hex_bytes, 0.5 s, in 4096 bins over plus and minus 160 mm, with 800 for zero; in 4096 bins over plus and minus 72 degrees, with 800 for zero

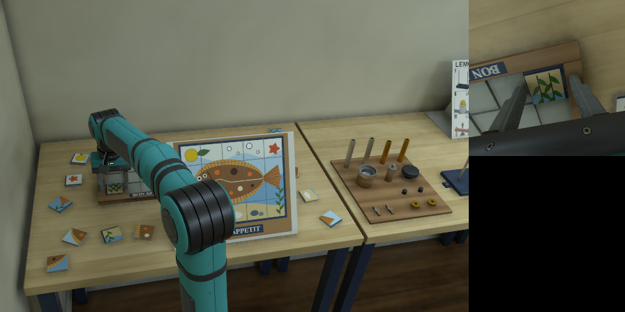R -301 979 1091, 0 100 0, -97 0 -23, 61. Base. Camera 1010, 4 61 79, 100 -7 0

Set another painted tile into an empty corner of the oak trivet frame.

70089368E8038046FA696800800800
